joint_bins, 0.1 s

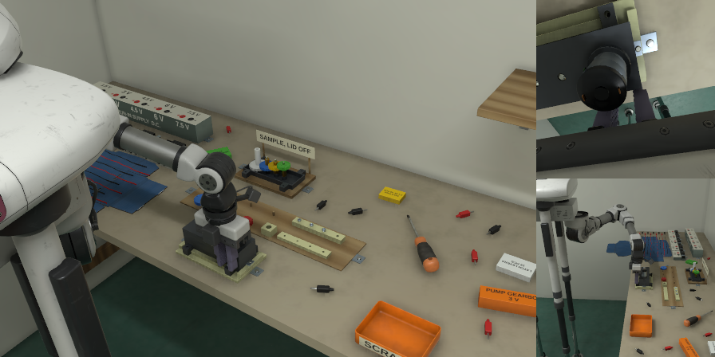R joints -53 98 104 135 94 74 106, 567 -75 41, -1 -1 -100, -14 -99 1, 20. Torso joints 642. Camera -229 -677 892, 72 44 -55, 49 -87 -6

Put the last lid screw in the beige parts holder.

128 128 128 128 128 128 128 39 128
